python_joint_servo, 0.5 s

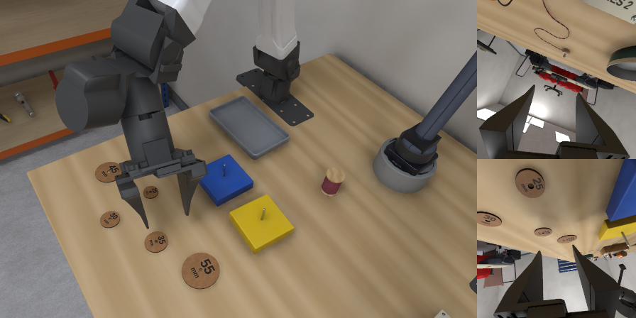R joints 15 16 107 34 52 -56, 423 -127 51, 14 67 -73, -98 21 1, 56. L joints -10 -37 149 9 74 4, 355 302 121, 86 -13 -49, 3 98 -20, 75. Camera 543 147 511, -44 -49 -75, -80 59 9
right.servo_j([0.256, 0.280, 1.872, 0.600, 0.911, -0.971])
right.gripper.move(0.056)
left.servo_j([-0.181, -0.650, 2.602, 0.157, 1.285, 0.066])
left.gripper.move(0.075)

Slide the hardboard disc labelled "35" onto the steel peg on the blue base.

right.servo_j([0.254, 0.270, 1.969, 0.368, 0.959, -0.763])
